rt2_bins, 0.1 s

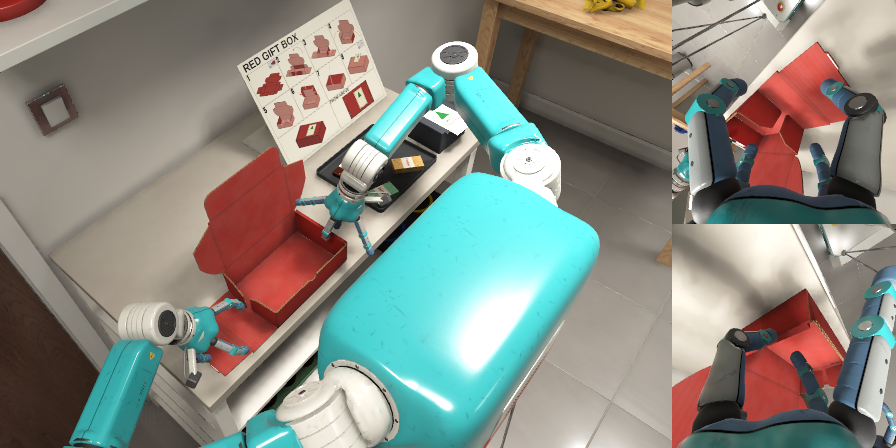R 370 -119 969, 24 20 -95, -17 97 16, 26, tips 0 -20 123, 97 0 108, 0 20 123, -96 0 109. L 366 207 970, 0 -52 -85, -1 85 -52, 101, tips 0 57 123, 57 0 123, 0 -57 123, -57 0 123. Base. Camera -148 447 1901, 43 -48 -76, -76 -65 -2

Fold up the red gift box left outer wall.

0 129 133 130 123 130 140 203 128 128 128 128 128 128 128 128 128 128 128 128 128 128 128 128 128 128 51 128 128 128 128 128 128 128 128 128 128 128 128 128 128 128
